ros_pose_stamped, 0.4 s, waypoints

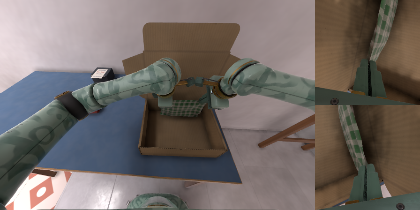R 498 -198 956, 46 11 -88, 89 -3 46, 2. L 502 -42 955, 45 -14 -88, -89 2 -46, 2. Base. Head 0 49. Camera 177 0 1292, 66 0 -75, 0 -100 0
right_pose: {position: {x: 0.4979, y: -0.1983, z: 0.9561}, orientation: {x: 0.687, y: 0.685, z: 0.207, w: 0.128}}
right_gripper: {position: 0.0019}
left_pose: {position: {x: 0.5020, y: -0.0421, z: 0.9552}, orientation: {x: -0.666, y: 0.705, z: -0.213, w: 0.120}}
left_gripper: {position: 0.0019}
base: {forward: 0.0000, left: 0.0000, turn_left: 0.000}
head: {pan: 0.001, tilt: 0.851}

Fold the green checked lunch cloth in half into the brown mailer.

right_pose: {position: {x: 0.4671, y: -0.1973, z: 0.9359}, orientation: {x: 0.699, y: 0.690, z: 0.167, w: 0.082}}
right_gripper: {position: 0.0000}
left_pose: {position: {x: 0.4706, y: -0.0405, z: 0.9351}, orientation: {x: -0.678, y: 0.711, z: -0.168, w: 0.078}}
left_gripper: {position: 0.0007}
